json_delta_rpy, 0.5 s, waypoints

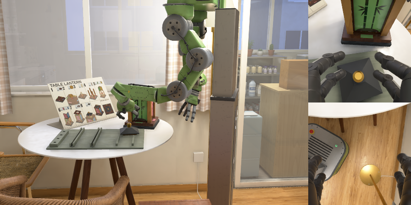R 157 -363 767, 30 18 -94, 52 -86 0, 126, tips 18 -74 147, 18 74 147, -18 74 147, -18 -74 147. L 401 -11 846, 10 -72 -68, -99 -15 0, 50, tips 19 33 146, 18 -33 147, -18 -33 147, -18 33 147. Base. Camera -265 1619 1295, 30 -93 -21, -95 -30 0

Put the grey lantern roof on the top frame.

{"right": {"rotation": {"roll": 0.1, "pitch": 0.0, "yaw": 0.0}, "middle": {"middle_x": 0.0, "middle_y": -0.1, "middle_z": 0.0}, "ring": {"ring_x": 0.0, "ring_y": 0.1, "ring_z": 0.0}}, "left": {"position": {"x": 0.4, "y": 0.0, "z": -15.8}, "rotation": {"roll": 0.1, "pitch": -0.3, "yaw": 0.2}, "grip": 0.33, "thumb": {"thumb_x": 0.0, "thumb_y": -5.0, "thumb_z": 0.0}, "index": {"index_x": 0.0, "index_y": 5.0, "index_z": 0.0}, "middle": {"middle_x": 0.0, "middle_y": 5.0, "middle_z": 0.0}, "ring": {"ring_x": 0.0, "ring_y": -5.0, "ring_z": 0.0}}}
